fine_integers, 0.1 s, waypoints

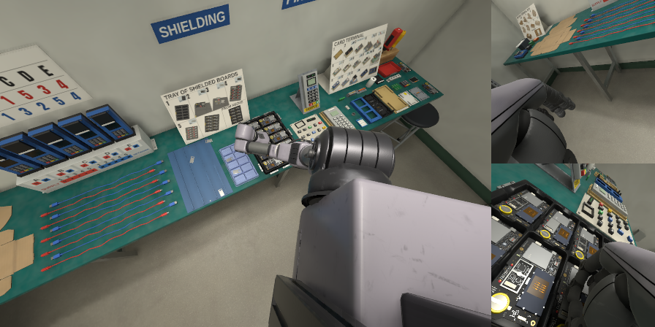R 222 -597 1, 1 -2 -100, -84 -55 0, 0, tips 15 40 105, 21 49 106, 5 44 66, -12 41 58, -27 38 54. L 300 357 193, 0 0 -100, -100 0 0, 96, tips 15 12 123, 26 -105 124, 5 -106 125, -16 -106 122, -40 -102 103. Base. Head -76 66. Camera 175 -59 900, 10 -40 -91, -97 -24 0
22199,-59696,78,27571,-14860,249,0,1499,3999,10533,2108,4880,10649,500,4353,6569,-1154,4090,5842,-2728,3818,5360,29988,35682,19268,22213,-22191,37,9600,1504,1202,12308,2592,-10545,12443,500,-10621,12529,-1612,-10634,12168,-3972,-10203,10318,0,0,0,-13261,11484

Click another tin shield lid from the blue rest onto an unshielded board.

22199,-59696,578,27657,-14935,66,310,1565,3265,10865,2213,6041,10974,500,4290,7332,-1153,3950,6545,-2730,3731,5905,29912,35964,19366,22219,-22202,3,9600,1500,1198,12309,2592,-10543,12444,500,-10620,12530,-1612,-10634,12168,-3972,-10202,10318,-12,5,3,-13121,11483
